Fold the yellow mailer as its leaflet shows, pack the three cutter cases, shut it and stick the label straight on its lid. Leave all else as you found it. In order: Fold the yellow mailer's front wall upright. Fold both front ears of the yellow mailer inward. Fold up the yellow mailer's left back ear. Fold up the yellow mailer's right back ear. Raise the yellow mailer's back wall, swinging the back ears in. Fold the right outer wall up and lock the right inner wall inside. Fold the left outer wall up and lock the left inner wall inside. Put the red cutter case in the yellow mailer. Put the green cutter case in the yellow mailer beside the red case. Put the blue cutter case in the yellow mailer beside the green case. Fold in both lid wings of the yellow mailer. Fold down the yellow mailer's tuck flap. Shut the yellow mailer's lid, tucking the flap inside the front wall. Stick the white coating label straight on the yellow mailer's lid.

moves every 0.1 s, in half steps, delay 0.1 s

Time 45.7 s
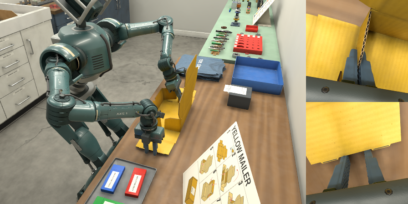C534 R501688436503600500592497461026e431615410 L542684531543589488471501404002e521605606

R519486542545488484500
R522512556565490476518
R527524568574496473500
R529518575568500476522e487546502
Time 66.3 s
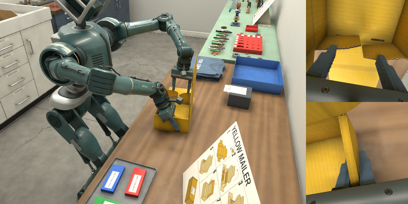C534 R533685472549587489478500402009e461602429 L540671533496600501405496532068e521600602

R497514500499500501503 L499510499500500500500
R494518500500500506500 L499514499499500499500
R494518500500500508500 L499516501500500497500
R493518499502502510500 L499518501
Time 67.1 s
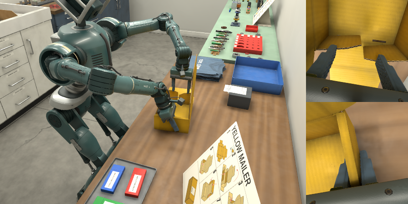C534 R532686472543590490478500402012e461602430 L540672533501600500405501531069e521600603

hold
L494518503502500504500
hold
hold
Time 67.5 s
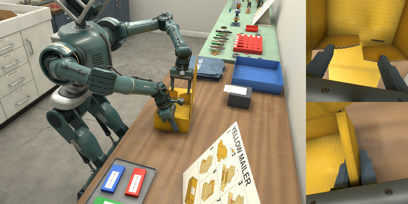C534 R532686472543590490478500402012e461602430 L540672533500600500405500532076e521600603

R499512499499500499497
R497512497
hold
R497512497499500499497
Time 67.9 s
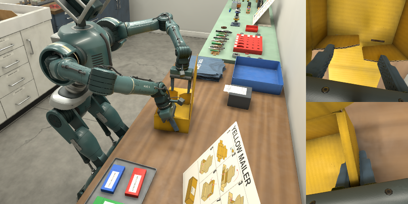C534 R532686472543590490478500402009e461602430 L540672533500600500405500532076e521600603

hold
R499514499
R499528499
R497542497e507520504
R497552497e509522505
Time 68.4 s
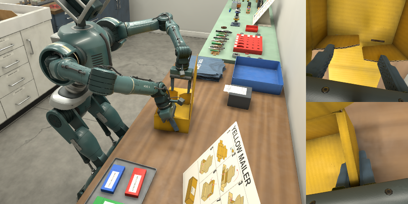C534 R532686472543590490478500402009e462602430 L540672533500600500405500532076e521600603

R497558497498500496500
R500560497498500493500
R500560497498500490507
R504506498501500501500 L504504498500500500500
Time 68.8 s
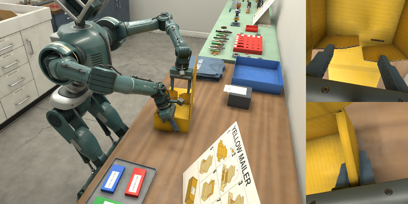C534 R532687472544589489478499403009e462602430 L539672533500600500405500532076e521600603

hold
hold
hold
hold
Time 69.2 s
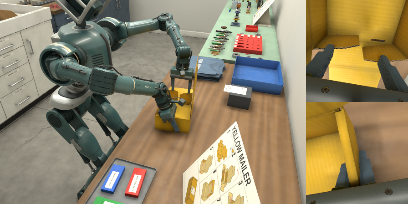C534 R532687472542590490478500402009e462602430 L540672533500600500405500532076e521600603

R499504499498502496510
R496504499497502494508
R494506497498502496500
R496508499
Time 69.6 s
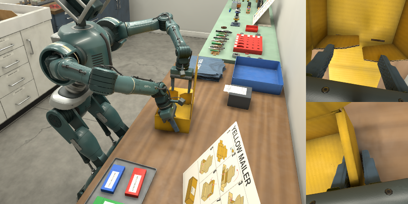C534 R532686472543590490477499403017e462601430 L540672533500600500405500532076e521599603

hold
hold
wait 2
R496516499500500500483 L500494500
R496524499500500503500 L500484500
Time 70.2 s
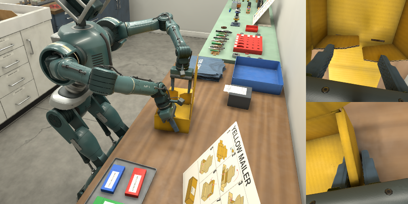C534 R532686472544589489477500403017e462601430 L540672533500600500405500532076e521599603

R496526499 L501476499
L503478508501498501464
L514494550501494501500
L523512597500490500460e478504586
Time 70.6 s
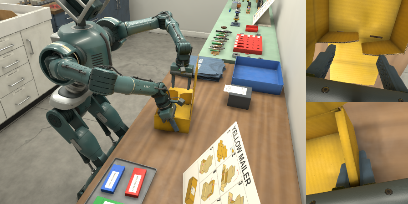C534 R532687472543590490477500403009e462602430 L540667535500600500405500531067e521598604

L528522620500490500464e470508598
L528528620e465516595
L531538618501504501500e465520579
L532548610503512500500
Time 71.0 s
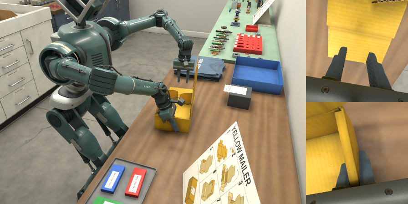C534 R532687472543590490477500403009e462602430 L546672561500600500403500526031e515600624

L525554585503512500500
L517560556503510500500
L511558526
L506554508
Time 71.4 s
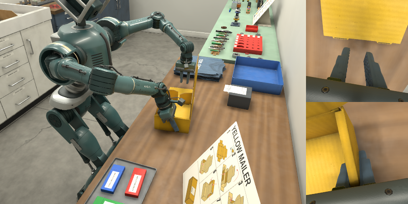C534 R532687472542590490477500403009e462602430 L550684577500600501406499534026e510605634

L501544499
L501532499
L501516499
L503514500
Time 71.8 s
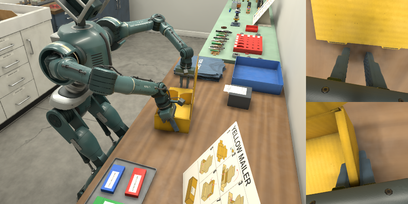C534 R532687472542590490477500403009e462602430 L550691578500600502406500534026e510609634

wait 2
L497514492
L492512482
L486510474
L483510468499498499500e505494491
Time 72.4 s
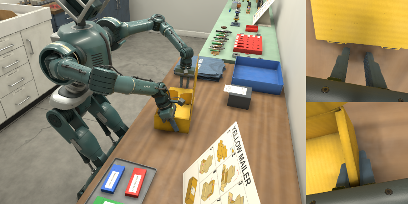C534 R532687472542590489477499403009e462602430 L550691577500600503406499534026e511609633

L486506474494498486500
L489504476488498475500
L488504475488488481500
L487506472490478496500
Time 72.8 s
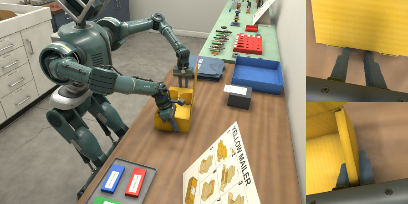C534 R532687472542590489477499403009e462602430 L549690576511599501406510532026e509608635

L490498472489476517500
L490486472486482533500
L493468469481498526500
L493464461474510514500
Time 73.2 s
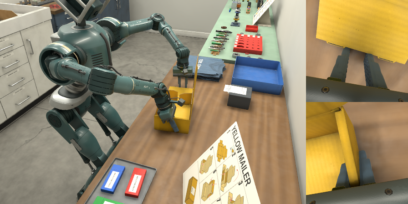C534 R532687471542590490478499403009e461602430 L548689574503600499401503515026e510608635

L491488448451512512500
L486514436430512517519e476536532
L481526420422508518500e483542522
L479522408429502516524e492550506
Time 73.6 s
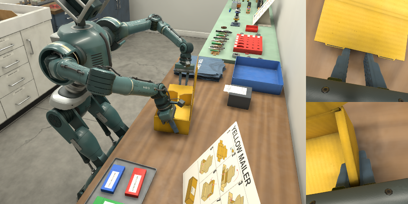C534 R531687469542590489477499403009e461602429 L547685570492595470402499521028e505611641

L481500420457486520500e500532497
L482484443484470532507e508502491
L484484453499454545500
L489476452501438552504
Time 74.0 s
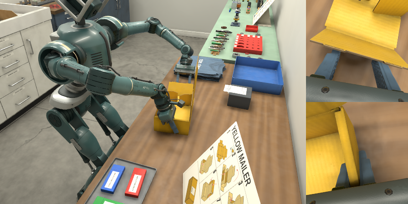C534 R531687469542590490477500403009e461601429 L545682559485578439401490512055e503616642

L496472469501432558500
L500478470501432561504
L505482464503434562500e512486487
L508482461504436564503e515484484
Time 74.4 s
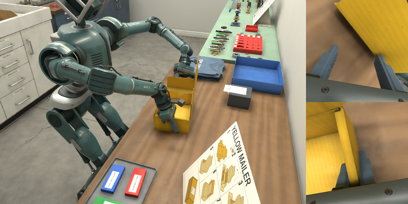C534 R532687470542590489476499403009e462602430 L542677551483572433419452468063e505614641

L509482457506440559500e518486481
Re504512504 L506482454507446552500e519484476
L503482446510460539500
L497488441514472526497
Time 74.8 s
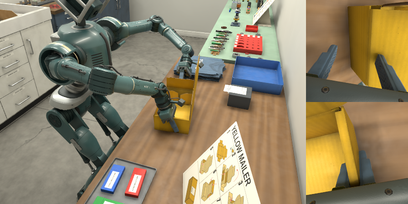C534 R532687471542590489476499403009e462601430 L543672542483568429467428439066e508611637

L493504439519484512500
L492518447523494499491
L496514466514500497500
hold
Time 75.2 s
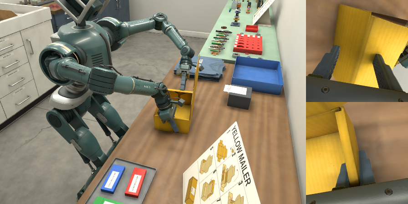C534 R532687471542590489476499403009e462601430 L542672530486576436483435426054e514605626

L500508497
hold
hold
hold
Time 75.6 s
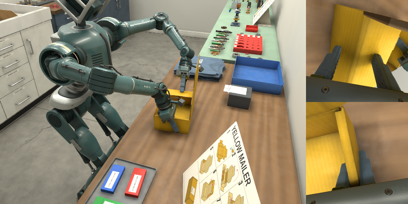C534 R532687471542590489476499403009e462601430 L541672529486577437483436425054e515604624

L501520490521500495500e512468463
L504532484542500490495
L505536486552500482500e521448411
L506538497554498479495e517470416
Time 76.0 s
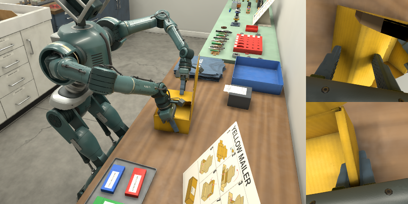C534 R532687471542590489476499403009e462601430 L541675527489585449480448417053e518598616

L506542500554496476500e516490417
L508544500548496474497e515510421
L508546500536496476500e510514436
L507548504520498481495e507518460
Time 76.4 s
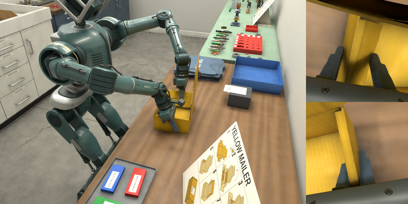C534 R532687471542590489476499403009e462601430 L542683526507599486476488404045e521595599

L508534510508500488500
L506518514501500496460
L508504518
L507502520e500508524
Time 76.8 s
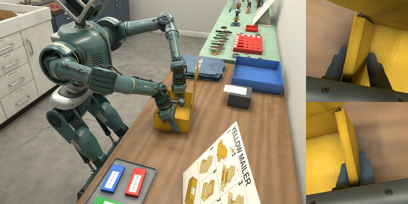C534 R532687471542590489477499403009e462601430 L544689528517598495477499403030e522597595

L505502513501500501500e501510517
hold
hold
hold
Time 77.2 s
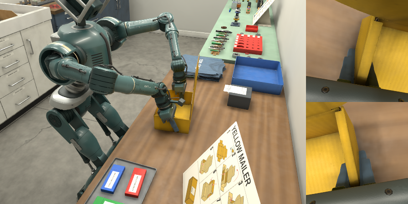C534 R532687471542590489477499403009e462601431 L544689531517598496477500403009e522598597

L506502497495500487497e499504513
L510500495492500473500e499510518
L513500495489502465500e499506516
L511500494489502465507
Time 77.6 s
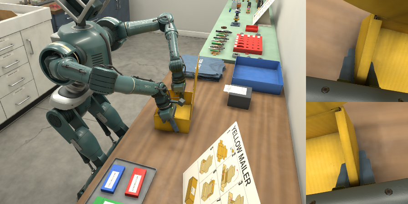C534 R532687471542590489477499403009e462601431 L545689531525597495477501403009e522599598

L510508492490504472500
L501518493494504486500
L500526494495504490500
L498532496495504490500e503530506
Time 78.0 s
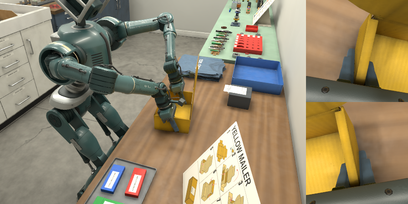C534 R532687472542590490478499403009e462601431 L547688530538592492478500402010e522599599

L498536496e503538508
L498538496497504489500e504542504
L498540496
hold
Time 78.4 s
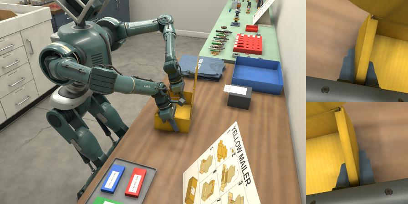C534 R532687472542590490477499403009e462601431 L547688530538592492478500402010e522602601

hold
L498532496497504492510
L497524494495504493508
L497520497
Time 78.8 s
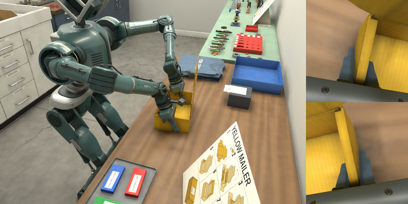C534 R532687472542590490477499403009e462601431 L547688530538592491477500403014e522602601

L499516499
L497516500501500493500
L497516500
hold
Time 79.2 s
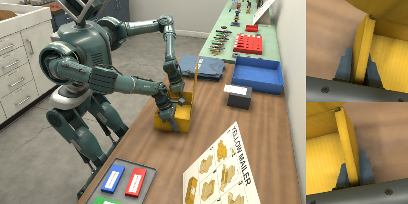C534 R532687472542590490477499403009e462601431 L547688530539591489476499403017e522603602

hold
hold
hold
R499520499 L496514502500498497483
R501516499500500497500 L494512503
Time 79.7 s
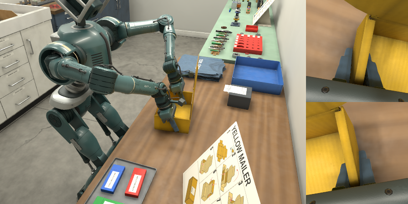C534 R532687472542590490477499403009e462601431 L547688530540591489476499403017e522602602

R501512499 L494510503501498496500
R504508496 L496508496
R506508487500504497500 L506506484497506497500
R510508474500510497500 L521506468497510497500
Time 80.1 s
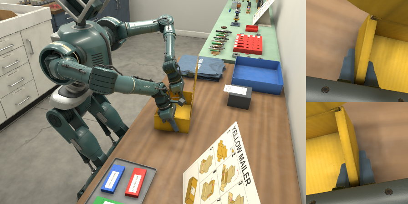C534 R532687472542590490478500402009e462601430 L547688531540591491478500402009e522602601

R515508462500514497500 L535506453497514497500
R516508458500516497500 L540506447497518497500
R514508461499516499500 L537506450497516497500e503508464
R513508468499514499500 L529506459496514496500e502506472
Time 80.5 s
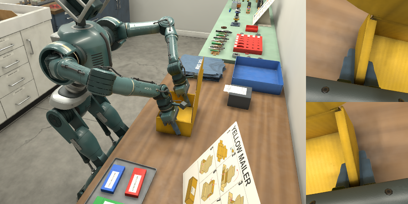C534 R534687465541590487470500404009e461602429 L553688523539591488470500404009e523604596

R509508481 L516506474
L506506487
L501506493
hold
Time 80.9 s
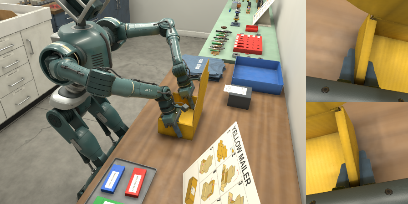C534 R535687461540590485466500406009e460602428 L557688518538591486466500406009e523604591

R503508497500502497519 L500506494496504496519
R503506497 L497504497497502497500
R504504498499500499500 L494502503497498497500
hold
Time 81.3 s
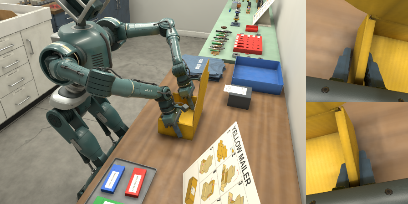C534 R535687461540590485466500406009e460602428 L557687518538591486466500406027e523604591

R500496500499500499500 L494498503499500499500
R485458505500500503500 L485462505500500503500
R468414509503502508540e473442489 L472420510502500507500
R458392505505506510500 L464400513503500508500
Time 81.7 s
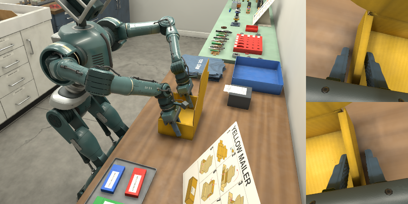C534 R533681462539591486466499406032e459600428 L554682519537592486466499406028e522602593

R453402489506514511500 L458406516505500510500e486442528
R447436451510534509500 L439434523503500508500e486452530
R442466415512554508500 L417460532e485464538
R439488398512564508500 L404482540502500504500e486476539
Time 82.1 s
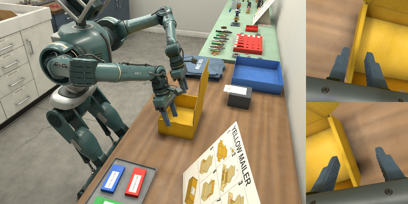C534 R522663455530594485449502414062e449589423 L542664523532594488466499406028e520591600

R440498397513566506500 L403492541e487482535
R440504397513564506500 L403500544502500504500e487486532
R437508397515562508500 L410502545
R439512398515560508500 L443502529
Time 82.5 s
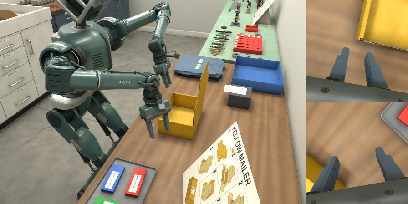C534 R507663430515597484412506454062e430592412 L519662534530595488466499406028e516586610

R442518401513556506500
R443530402513554506500
R445538406513554506500
R448554415516560509500
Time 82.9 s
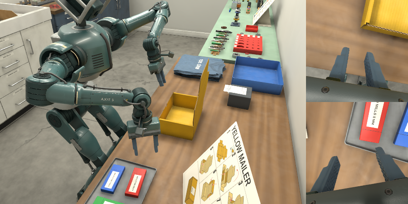C534 R496668411506599489401505490062e420597409 L517662535530595488466499406028e516586611

R456564427519560509500 L500502500
R474544457512538505500
R491514486501514501500
hold
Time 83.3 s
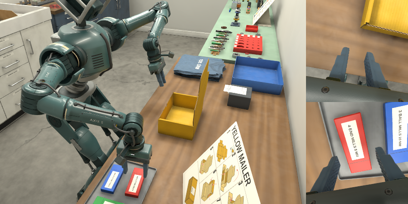C534 R487678398499600499403500524062e416603407 L517662535530595489466499406028e516586610

hold
R501524496503498500500e503518500 Le496508502
R501544490504496498500
R501548493
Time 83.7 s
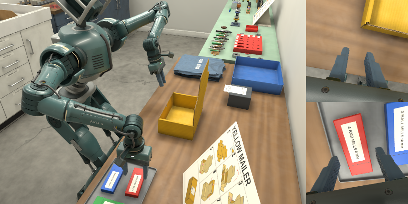C534 R487681398499600499403499524062e416604407 L517663535530595489466499406028e516586611

R501536499501498499482
R501524501500500500500
R503510500
hold
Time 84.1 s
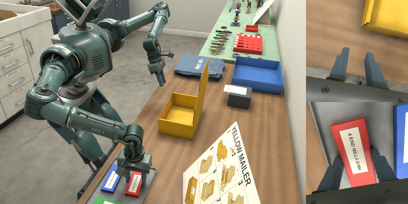C534 R488688397500600500403500523048e417608407 L517662535530595489466499406028e515587611

hold
R502468507500494500500
R508432518500484500500
R520414543500466500500
R530420568500452500500e517464508
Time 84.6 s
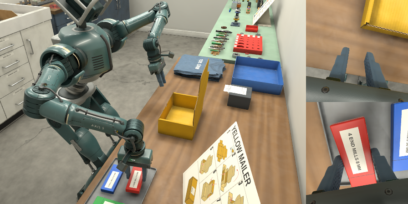C534 R489681399500600500402500518048e416606407 L517662535530595489466499406028e515587611

R538438586500450500500 L500500500
R540454596500454500500
R543466601500458500500
R544474603500462500500
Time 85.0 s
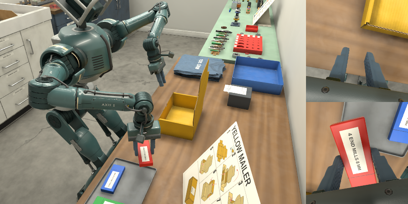C534 R496667416500600500402500482048e422600409 L517662535530595489466499406028e515587611

R546482604500464500500e569478528
R547486603500466500500e572478534
R550488602500466500500e573480539
R551490601501466501500
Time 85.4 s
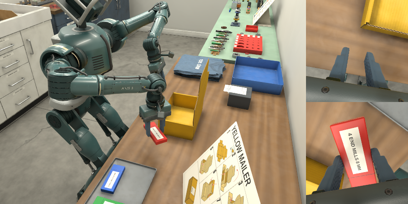C534 R507662439500600499411499455048e437595415 L517662535530595489466499406028e515586611

R554492601503466500500
R555492599501466499500
R558496599500466500500e574496565
R558498599500466500500e574500573
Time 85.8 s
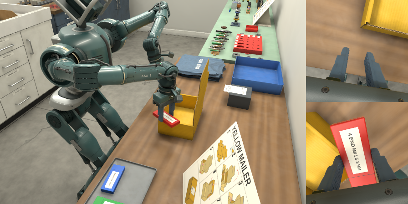C534 R520660464499600500428499431048e458593429 L517662535530595489466499406028e515586611

R555502599500466497500e567506575
R554504601500466497500e563514579
R551506601501468499500e559514586
R549510604500470500500
